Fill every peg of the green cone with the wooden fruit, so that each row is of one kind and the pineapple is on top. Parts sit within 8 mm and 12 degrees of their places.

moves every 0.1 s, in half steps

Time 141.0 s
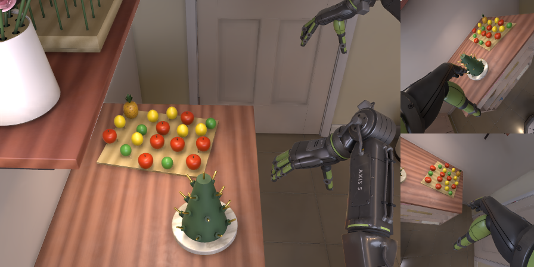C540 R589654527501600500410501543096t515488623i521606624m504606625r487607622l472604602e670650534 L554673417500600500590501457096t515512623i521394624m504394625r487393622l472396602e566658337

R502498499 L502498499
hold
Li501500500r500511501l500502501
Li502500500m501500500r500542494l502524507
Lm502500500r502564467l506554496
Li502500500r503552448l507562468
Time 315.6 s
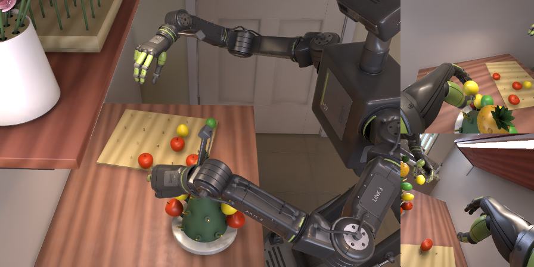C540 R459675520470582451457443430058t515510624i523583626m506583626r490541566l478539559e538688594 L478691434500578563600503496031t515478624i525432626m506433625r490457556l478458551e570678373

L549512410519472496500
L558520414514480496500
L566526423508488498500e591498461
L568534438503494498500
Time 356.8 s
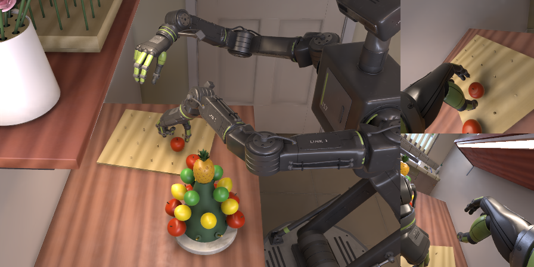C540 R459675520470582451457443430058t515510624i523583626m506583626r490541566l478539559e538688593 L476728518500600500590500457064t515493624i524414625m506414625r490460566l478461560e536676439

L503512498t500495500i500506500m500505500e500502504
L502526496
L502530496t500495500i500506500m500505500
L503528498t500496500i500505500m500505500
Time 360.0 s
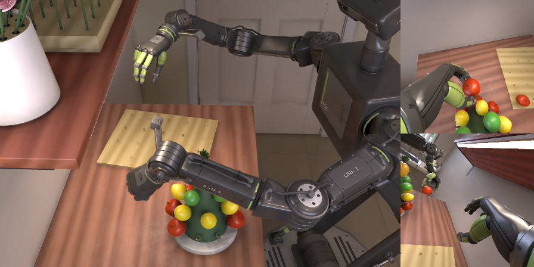C540 R459674520470582451457443430058t515510624i523583626m506583626r490541566l478539559e538687594 L465699437522583551596471506039t515482624i524426625m506429625r490458556l478458551e550670392

L533522392520482490500e548528443
L541526398522484494500e551528441
L552540408517486494500
L559546423512490497500
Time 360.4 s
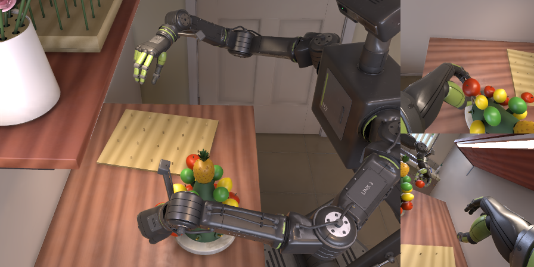C540 R459675520470582451457443430058t515510624i523583626m506583626r490541566l478539559e538688594 L473705415519573565593464513039t515482624i524426625m506429625r490458556l478458551e563676379

L562552444508496498500
L561556461
L551552483500500500500
L541548499
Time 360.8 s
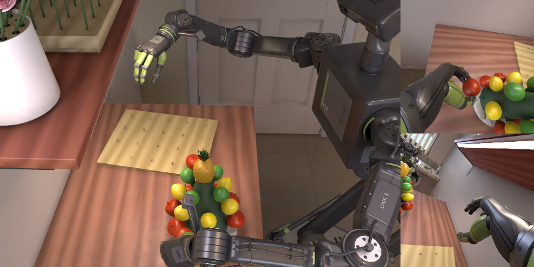C540 R459675520470582452457443430058t515510624i523583626m506583626r490541566l478539559e538688594 L485717406518571568592463513039t515482624i524426625m506429625r490458556l478458551e576683370

L526536512
L515524517
L508512514
L504504507
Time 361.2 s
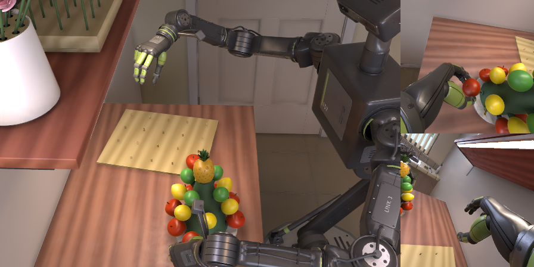C540 R459675520470582452457443430058t515510624i523583626m506583626r490541566l478539559e538688594 L489724409518571568592463513039t515482624i524426625m506429625r490458556l478458551e579685369

hold
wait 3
L500496504
hold
L502498503
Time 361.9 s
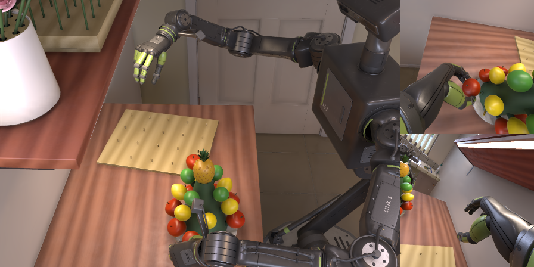C540 R459675520470582452457443430058t515510624i523583626m506583626r490541566l478539559e538688594 L489724409518571568592463513039t515482624i524426625m506429625r490458556l478458551e579685369

hold
hold
L508508502507498500500
L514518503512496500500
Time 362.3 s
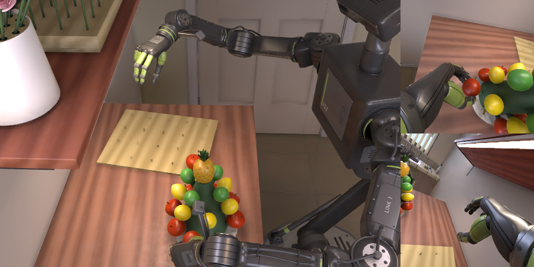C540 R459675520470582452457443430058t515510624i523583626m506583626r490541566l478539559e538688594 L490725410518569571592463513039t515482624i524426625m506429625r490458556l478458551e580686369

L514520508
L508514514
L505512516501500502500
L505510516t501482496i498512498m500506499r500499500
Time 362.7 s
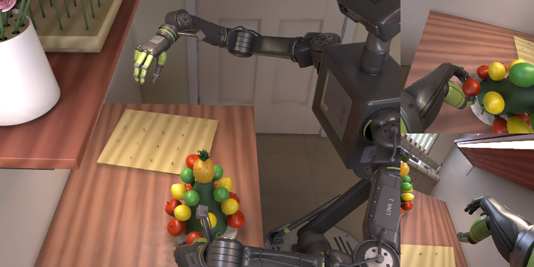C540 R459675520470582452457443430058t515510624i523583626m506583626r490541566l478539559e538688594 L491729412517567572592463513039t515482624i524426625m506429625r490458556l478458551e582688368

L506510513
L506510513
L507512515
L506510513e498498501
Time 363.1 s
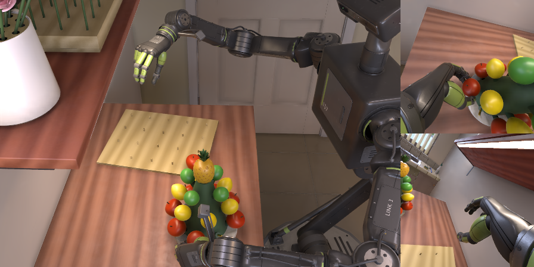C540 R459675520470582452457443430058t515510624i523583626m506583626r490541566l478539559e538688594 L492732415517567572592463513039t514481624i524426625m506429625r490457556l478458551e582689368

L505506509
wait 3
L502498499t501491499i499506499m500504499
L502496499t500501500i500501500m500501500
L501496497t500502500i500498500m500498500
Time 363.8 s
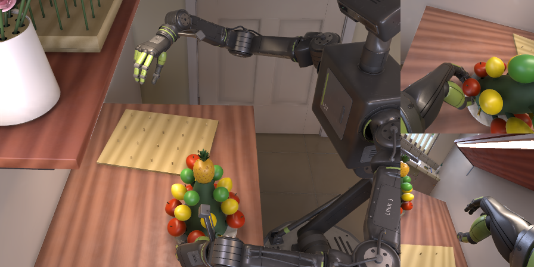C540 R459675520470582452457443430058t515510624i523583626m506583626r490541566l478539559e538688594 L492732416517567572592463513040t515482624i524425626m506429626r490457556l478458551e582689368

L501494497t500504500i500496500m500495500
L501494497t500509500i500489500m500486500r500501502l500501501
L500492496t500511500i500488500m500486500r500500504l501503503
L497482488t500507500i500492500r500501505l500501504
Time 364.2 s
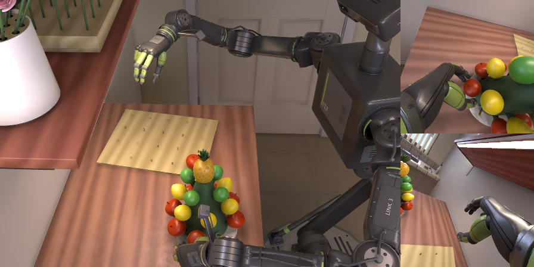C540 R459675520470582452457443430058t515510624i523583626m506583626r490541566l478539559e538688594 L492732415517567572592463513059t514490624i524416626m506417626r490458558l478459552e582688368

L494470478i500498500m500497500r500503505l500501503
L486458469r500503504l501500506
L474448469r500502503
L456436482r500500502
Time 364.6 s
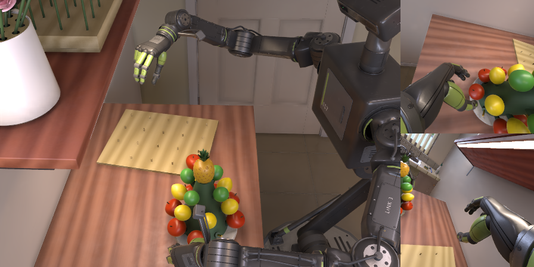C540 R459675520470582452457443430058t515510624i523583626m506583626r490541566l478539559e538688594 L488724409517567572592463513065t514493624i524413626m506414626r490460563l479461558e580686369

L440428501r500500502
L432428527494496501500
L433434547486490504500r500500502
L446444565481484507500
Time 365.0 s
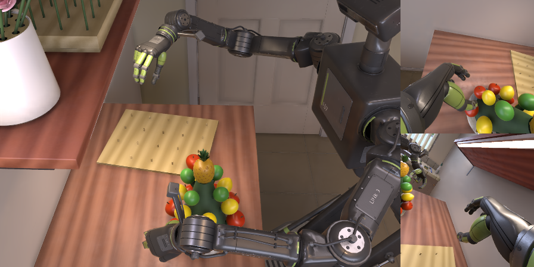C540 R459675520470582452457443430058t515510624i523583626m506583626r490541566l478539559e538688594 L474709413514570570592464517065t514493624i524413626m506414626r490460565l479460559e566680377

L456454578476480507500e464458529
L470468590473480505500
L481476600473482502500
L491490608474484499500
